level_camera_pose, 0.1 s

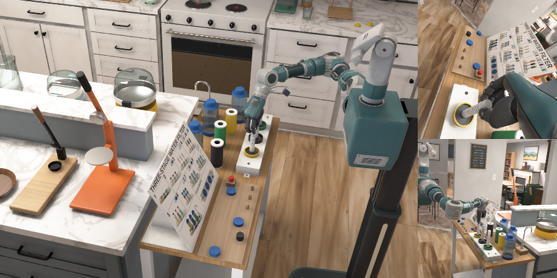R 208 1152 1600, 0 100 0, -57 -1 -82, 13, tips 15 34 124, 24 60 125, 6 62 125, -10 42 56, -22 42 51. Base. Camera 2185, 1 60 80, 100 -2 0
R552788650500600500443499418013t500500500i500500500m500500500r500500500l500500500 B500500500

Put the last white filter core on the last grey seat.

R552788650500600500443499418001t501508497i498495498m500496498
